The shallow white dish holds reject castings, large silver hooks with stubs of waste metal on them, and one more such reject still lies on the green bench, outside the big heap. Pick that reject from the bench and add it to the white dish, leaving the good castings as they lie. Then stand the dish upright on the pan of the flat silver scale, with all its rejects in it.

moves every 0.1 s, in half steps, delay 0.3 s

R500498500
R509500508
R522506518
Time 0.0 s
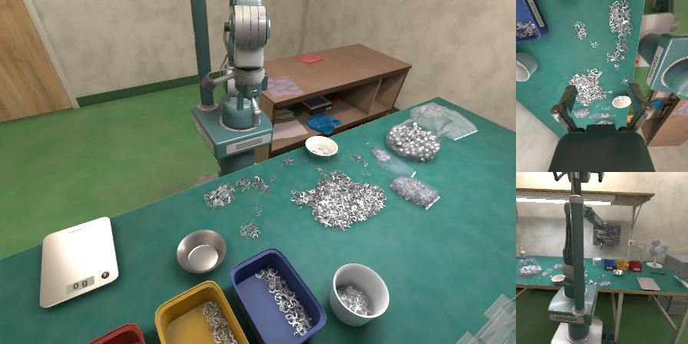C543 R494583393500600499451501587070

R542512532
R562518544
R574524555
R579528558500500500494
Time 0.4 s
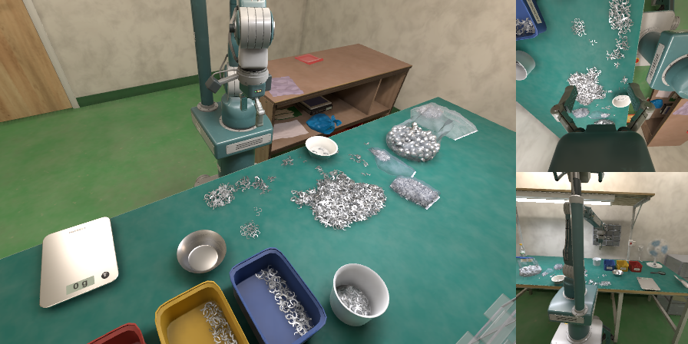C543 R497585396500600499451501587070

R583528560
R585528561500502500488
R583526560
R583526560501500498493
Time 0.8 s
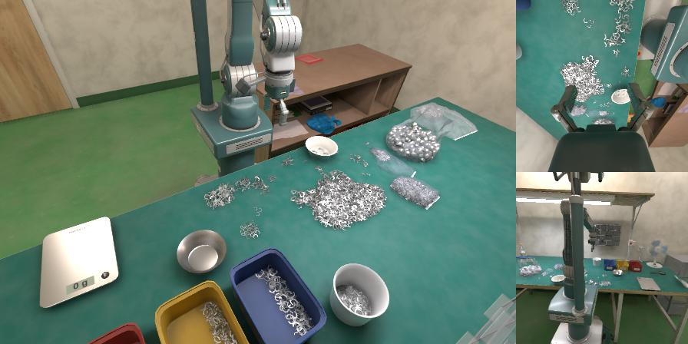C543 R513591407500600499451501587067

R583528560501500498500
R583530560501502498494
R584530559
R584530559501500498494
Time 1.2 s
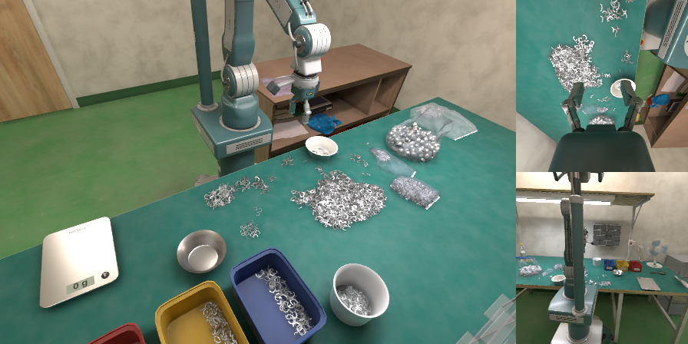C543 R531597420499600499452501588051

R583530560
R583530560501502498493
R584532559
R582532558500500500494
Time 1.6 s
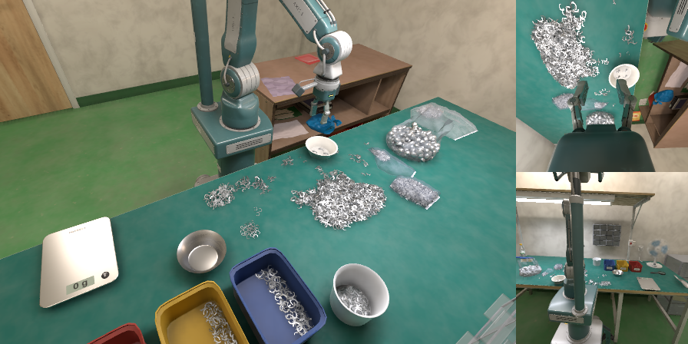C543 R549604433500600499452501588041

R582532558500500500500
R582534558501502498494
R584536559
R582538558
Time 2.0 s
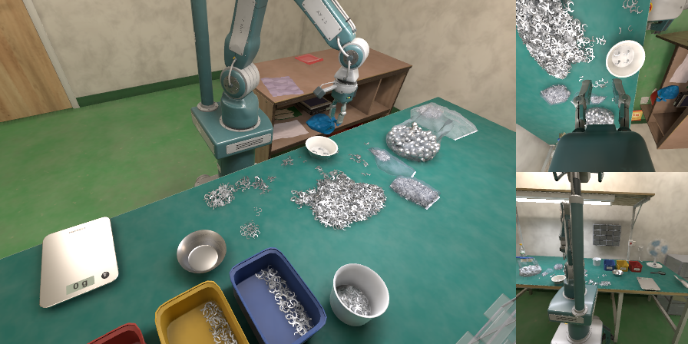C543 R567611446499600499453501588029

R582538558
R582538558
R580540557
R579544556
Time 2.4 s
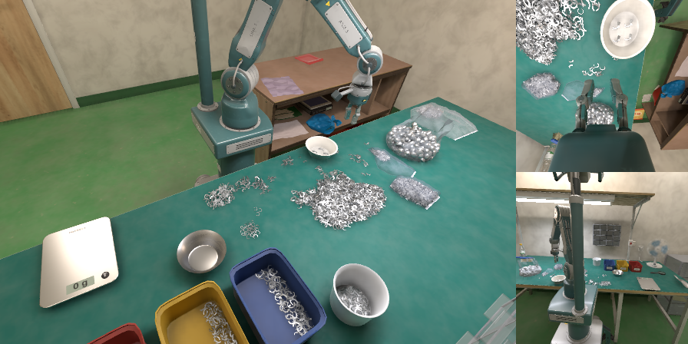C543 R584619459500600499454501589023

R576544552501502498500
R573542550
R562540544
R550534537
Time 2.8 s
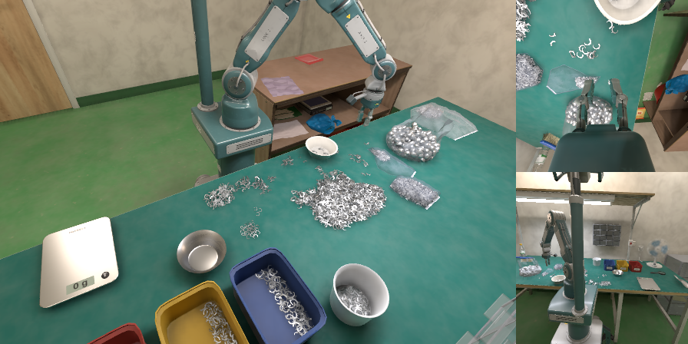C543 R601629471500600499454500589023

R538524527
R527516518
R514508511
R505502503
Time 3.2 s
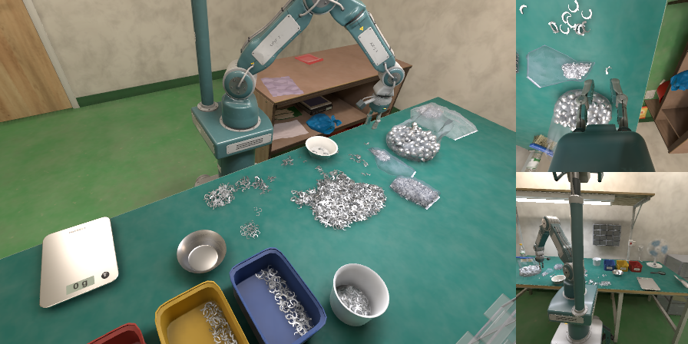C543 R614637480500600500454500589023

R500498500500500500500
hold
hold
R501506503
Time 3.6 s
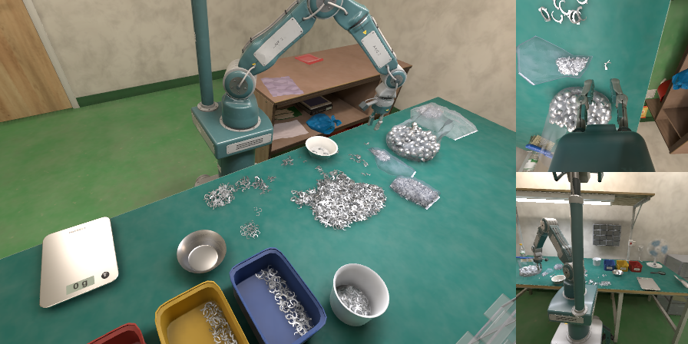C543 R617639482500600500454500589023

R507520509500496500500
R512540514500492500500
R517556519500486500500
R517562519500486500500
R511556516501488498500
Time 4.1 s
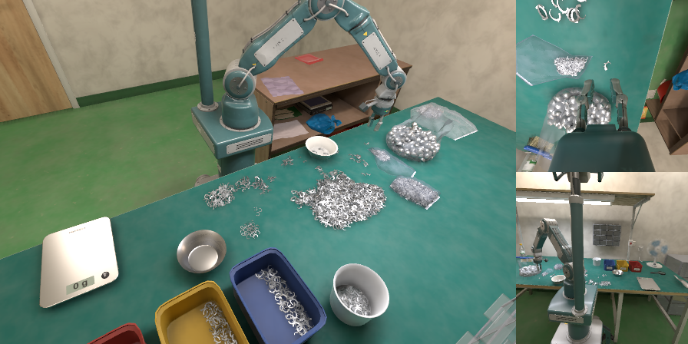C543 R618641483500600500453500588023

R507544509
R502530504
R499516502500500500500
R497504501
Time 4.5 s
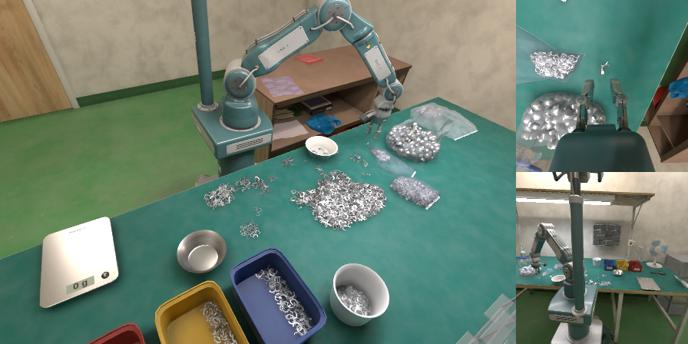C543 R621654487500600500445500584023

hold
hold
hold
hold
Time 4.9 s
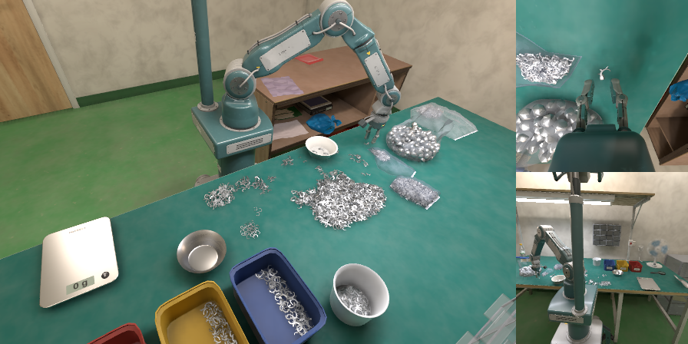C543 R622659487500600500445500583023

R498494499
R496494500
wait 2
R500496500
R500498500
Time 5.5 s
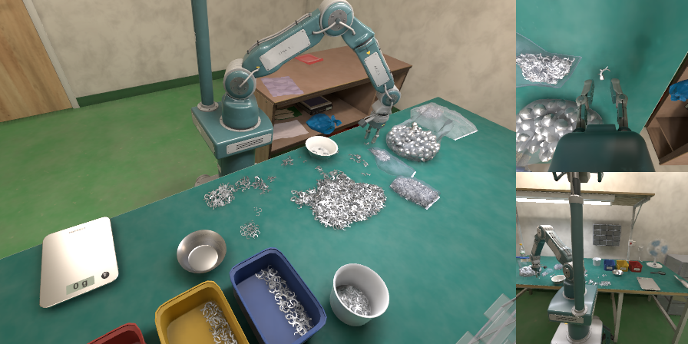C543 R621659487500600500445500583023

R498504499
R497506501
R497508501
R499508502
R500508500
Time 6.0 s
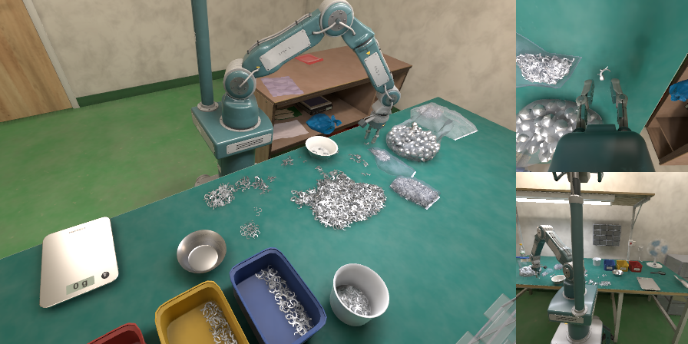C543 R622659487500600500445500583023

R498508499
R498508499
R497508501
R497508501
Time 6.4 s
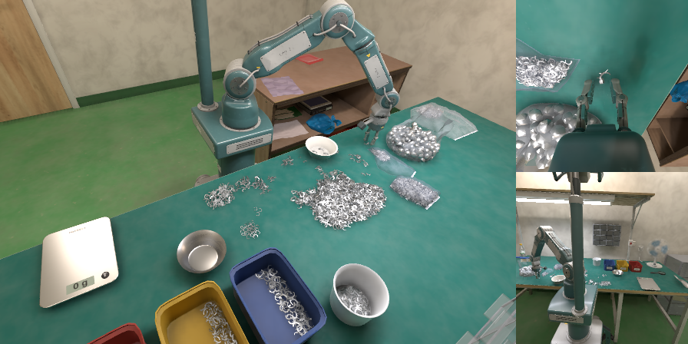C543 R622662488500600500445500583023

R497496501
hold
hold
hold
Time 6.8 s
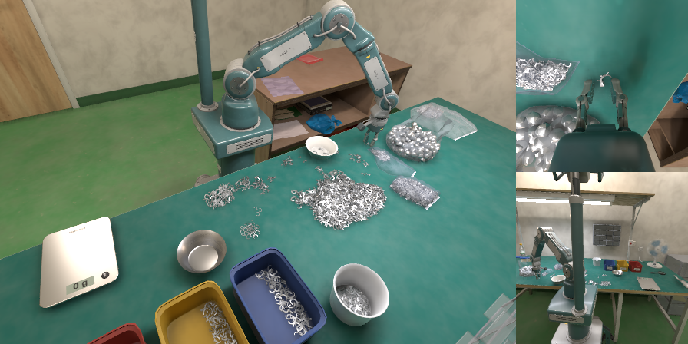C543 R622663487500600500445500583023

hold
hold
R498496499500500500483
hold
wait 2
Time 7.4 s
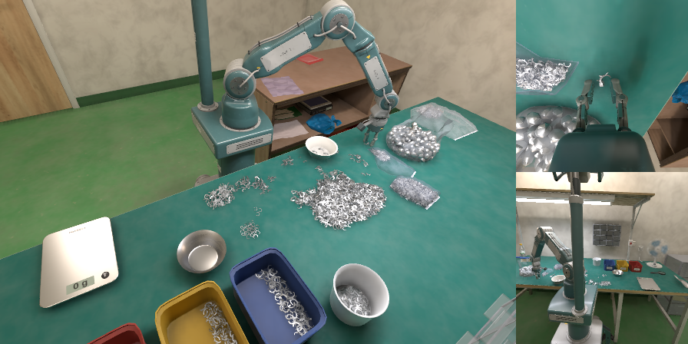C543 R622663487500600500445500583023

hold
hold
R499494502500500500497
R499484502
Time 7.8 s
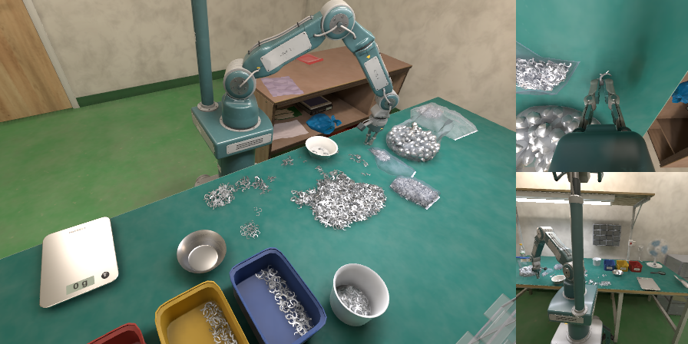C543 R622663487500600500445500583006

R497468501
R497452498
R493444496
R489446496
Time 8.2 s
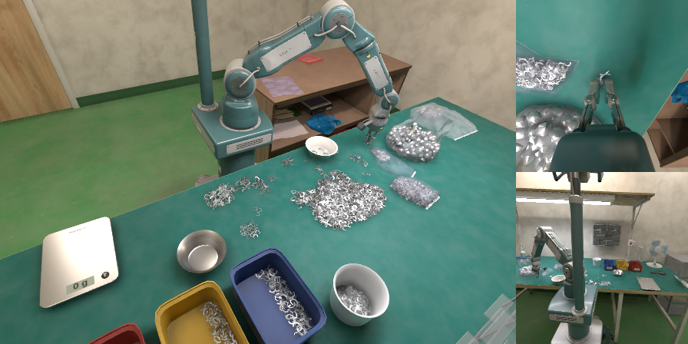C543 R622662488500600500445500583005

R489458496
hold
hold
R497498501
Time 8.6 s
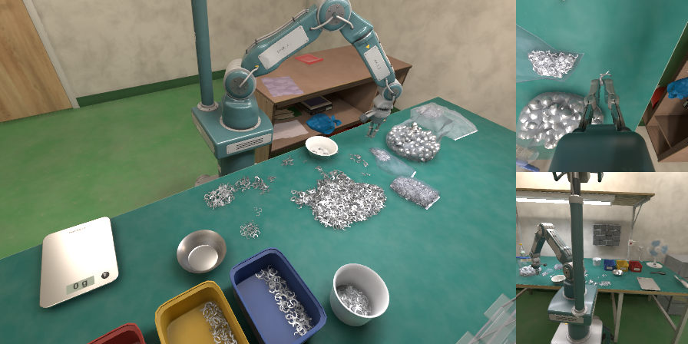C543 R620652487500600500445500583005

hold
R490494497
R476490490500504500500
R454486480498516499500
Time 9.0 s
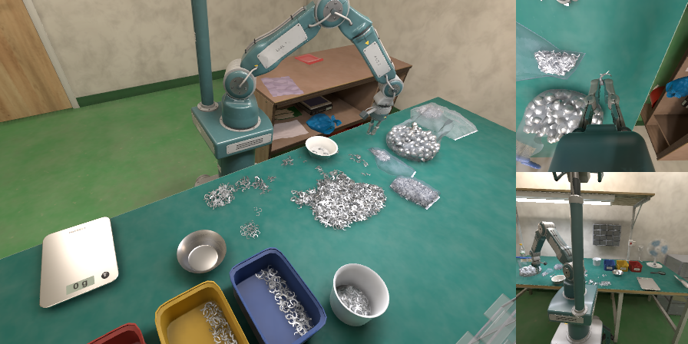C543 R620649487500600500445500583005

R430484468496534500500
R413484463494550499500
R405488460494560499500
R402494458493564500500
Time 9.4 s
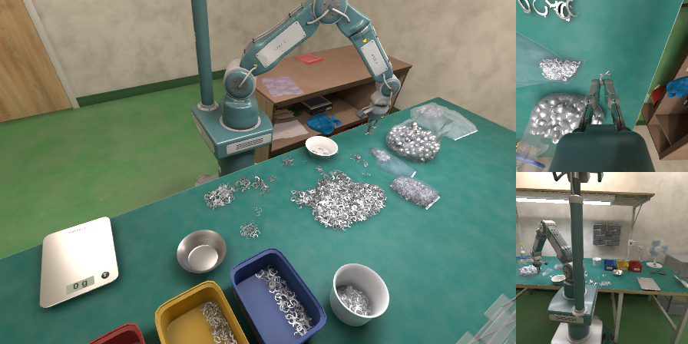C543 R615648484500600500449500586005

R403498457493562500500
R404500458493562500500
R406500459493562500500
R413500463493554500500
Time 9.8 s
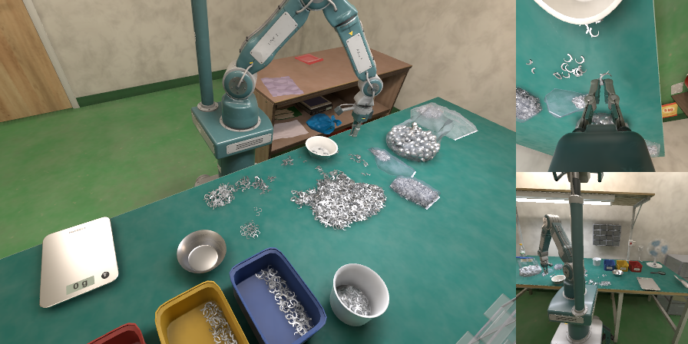C543 R595646476500600495488505599005

R426498468496542500500
R443498475497528501500
R459498483497514501500
R476498490
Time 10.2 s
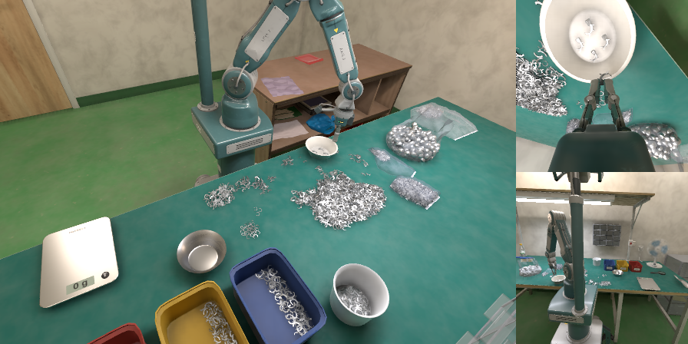C543 R576647467497600491532509594005

R489498496500502500500
hold
hold
hold
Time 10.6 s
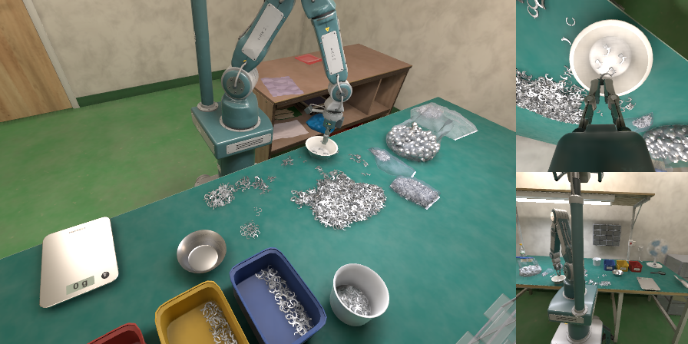C543 R567647463496599490544510589005

hold
R501512505
R504528509
R504540509
R501544505
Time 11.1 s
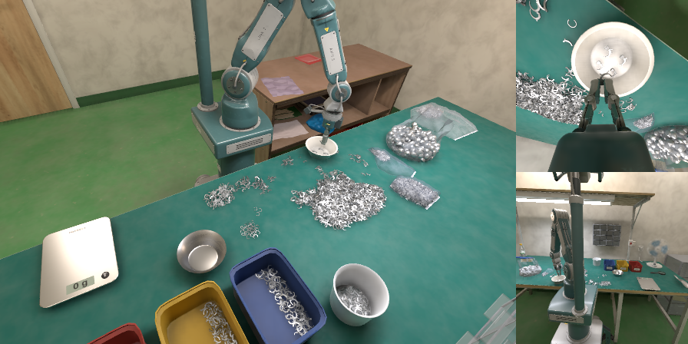C543 R566648463496599491544510589005

R500538504
R499526502500498500510
hold
R498502499
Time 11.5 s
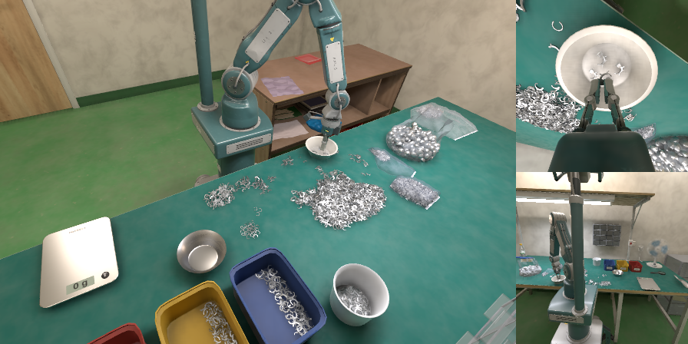C543 R567657465496599491544510589005

hold
hold
hold
R500482504
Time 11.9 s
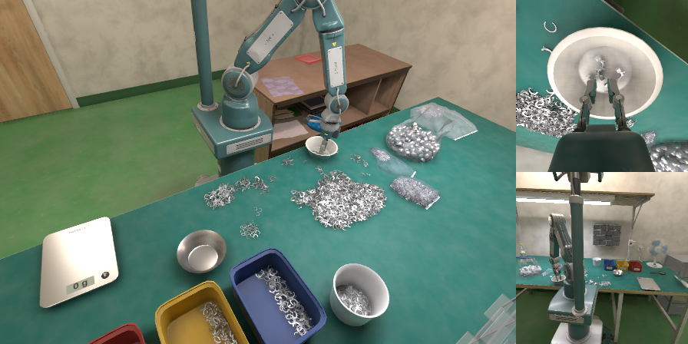C543 R567660465496599490544510589016

R503464511497500501500
R507448520487500506500
R511442529477500512507
R516454544467500517500
R519472555461500519509
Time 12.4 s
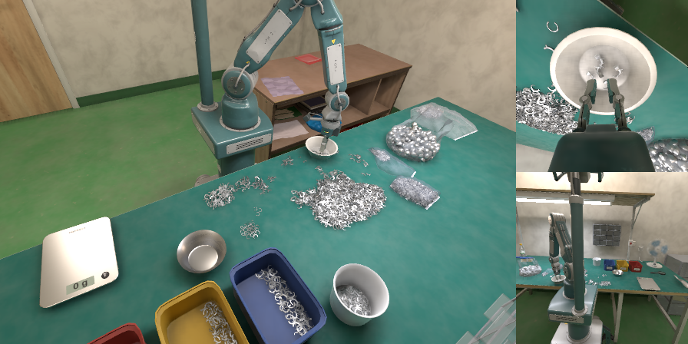C543 R568656466495599490544511589016

R519490558464500518500
R517498550469500514500
R513502538481500509500
R508502526492500505500
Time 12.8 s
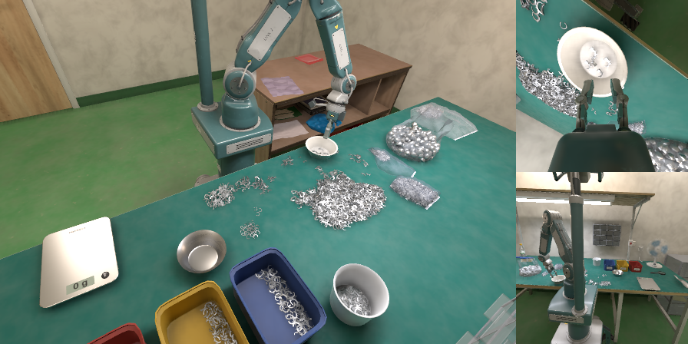C543 R571647475484593468541536584026

R503500511
R499498502500500500500
hold
hold
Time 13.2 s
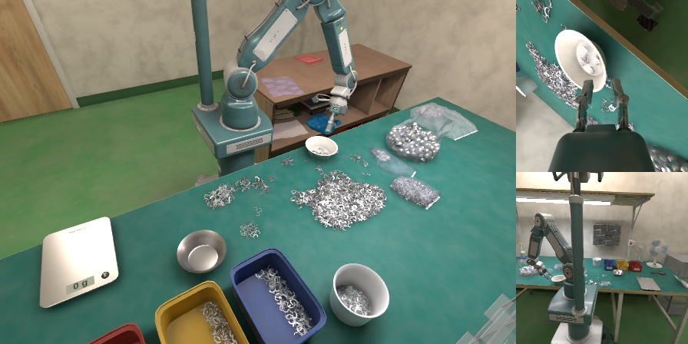C543 R574648484478586454538551577026

hold
hold
R499498497
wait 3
R497510494
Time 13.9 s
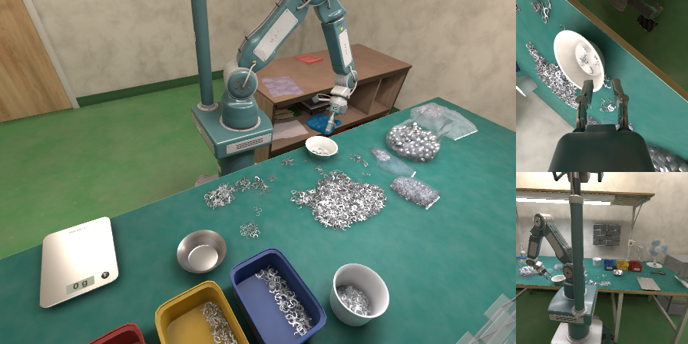C543 R574648484478586454538551577026

R494522487
R490532482
R488534481
R490528482
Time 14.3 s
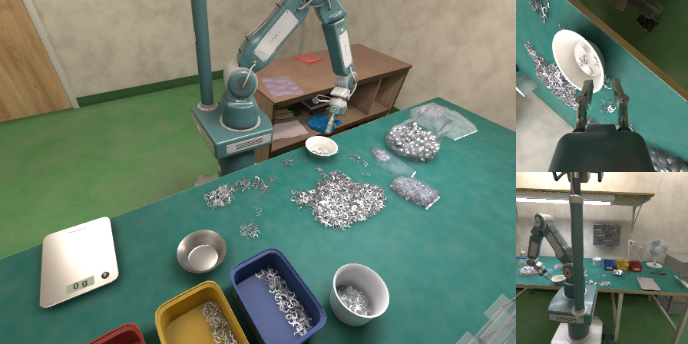C543 R574650483478586454538551577026

R494518487
R495508492
R497500498
hold
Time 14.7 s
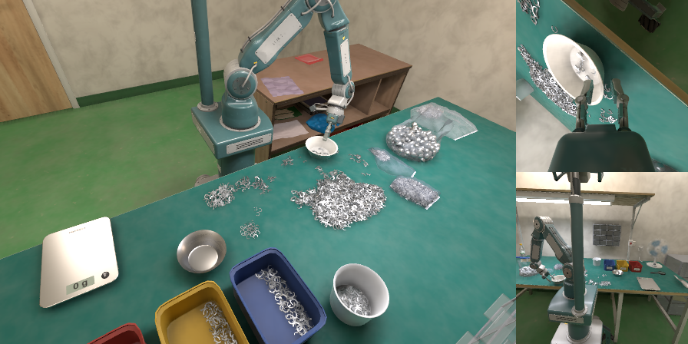C543 R572657479477586454538551577026

R498496499500500500474
R498496499
hold
hold
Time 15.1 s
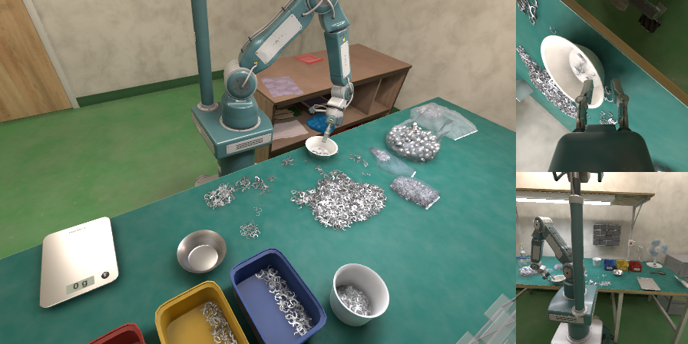C543 R572657479477586454538551577026

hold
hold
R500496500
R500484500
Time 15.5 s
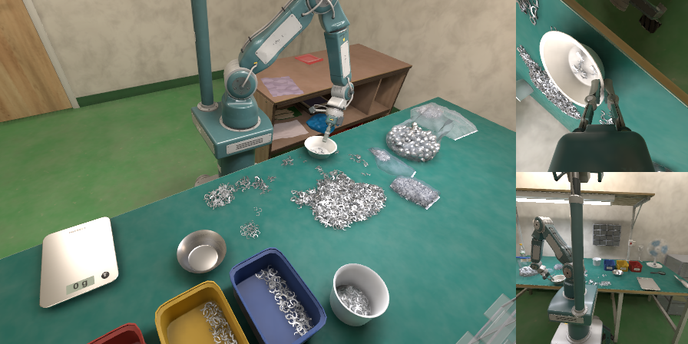C543 R572657479477586454538552577004

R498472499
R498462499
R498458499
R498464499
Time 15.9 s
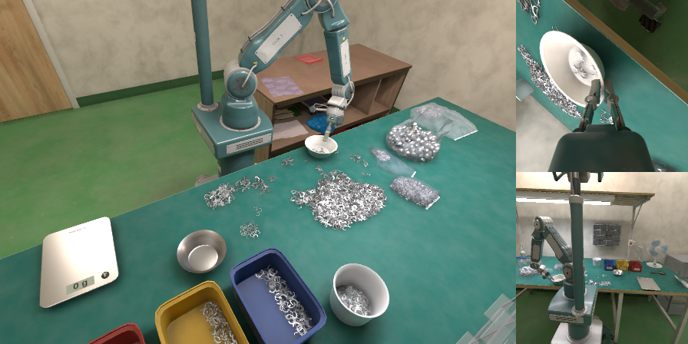C543 R572655479478586454538551577004

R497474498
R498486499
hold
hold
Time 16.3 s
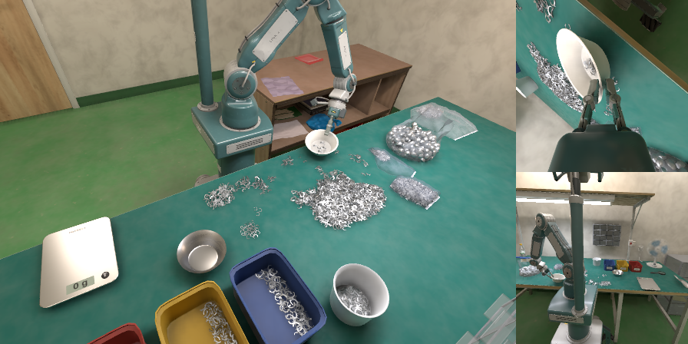C543 R572648479478586454538551577008

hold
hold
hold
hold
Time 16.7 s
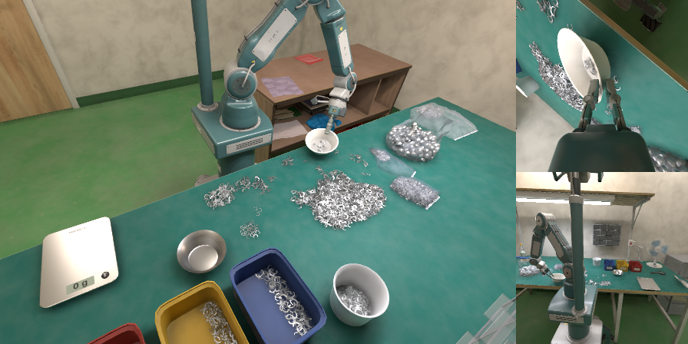C543 R572647479477586454538551577008

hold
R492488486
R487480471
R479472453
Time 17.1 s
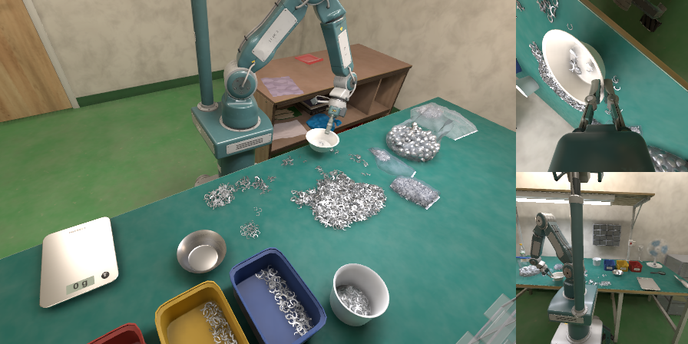C543 R572647479477586454538551577004

R475464436500502500500
R469460419500504500500
R464460407500506500500
R459466400500508500500
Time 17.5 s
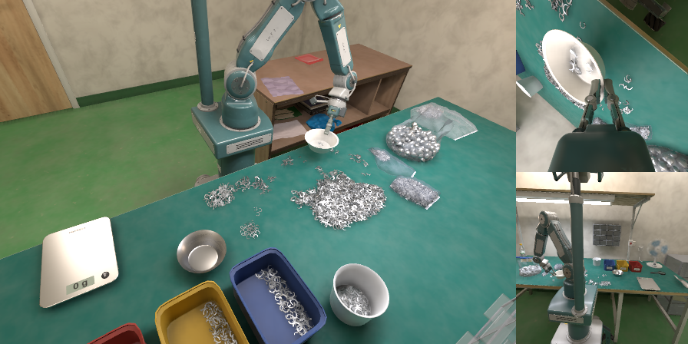C543 R569643472477586454538551577004

R459472397497510501500
R459480397497512501500
R459486397499516502500
R457492396499518502500
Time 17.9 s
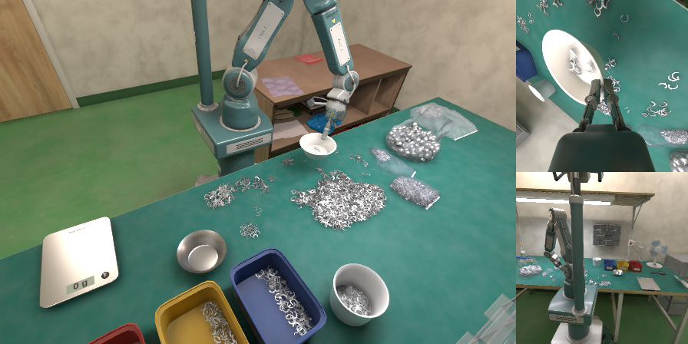C543 R561636451475586456542551575003

R454496396500518500500
R450496399500516500500
R444498402499516502500
R440498404499518502500
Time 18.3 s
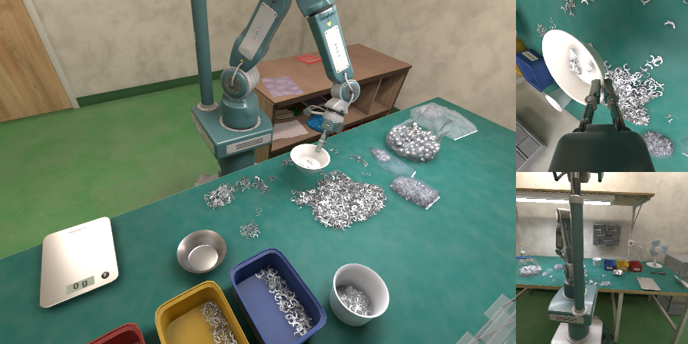C543 R553634429470586459550551570003

R436498407499518502500
R434498410499518502500
R431498413500516500500
R428496413500516500500
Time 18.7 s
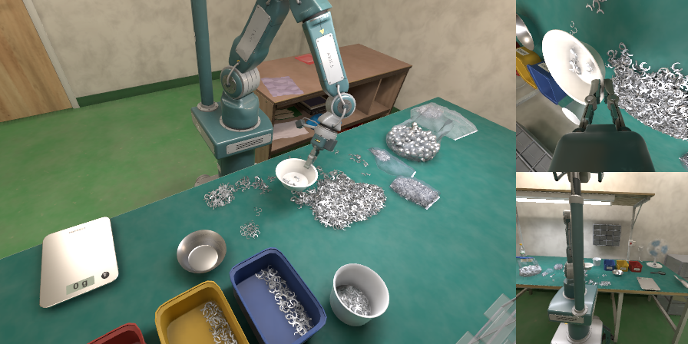C543 R541634408464586464558551563003

R423498418499518502500
R419498420499518502500
R417498424499516502500
R414496429499518502500
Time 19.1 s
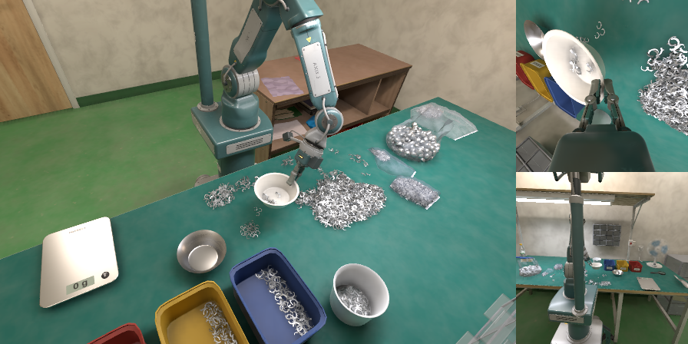C543 R526634389460586469566551556003

R411498434499518502500
R408498436499518502500
R406498440499516502500
R403496443499516502500
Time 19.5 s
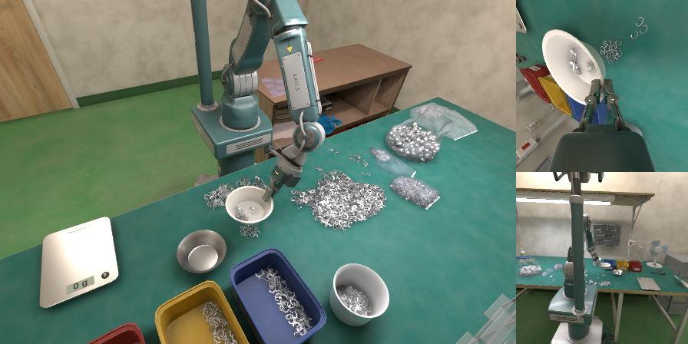C543 R508634373455586475572551547003

R400498448499518502500
R398498452500518500500
R398498456500516500500
R396498460499518502500
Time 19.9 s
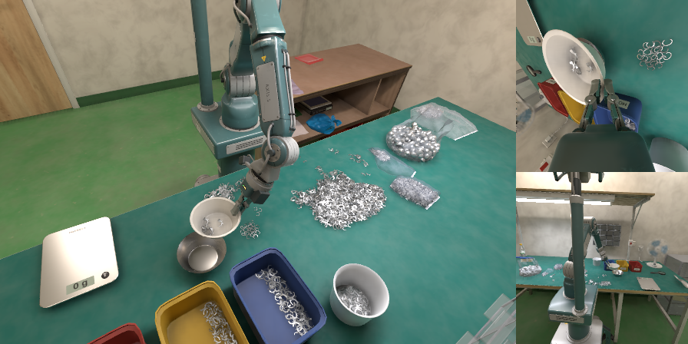C543 R487634360452585481577552537003

R393498465499518502500
R393498469499516502500
R392498474499516502500
R392498478501518503500
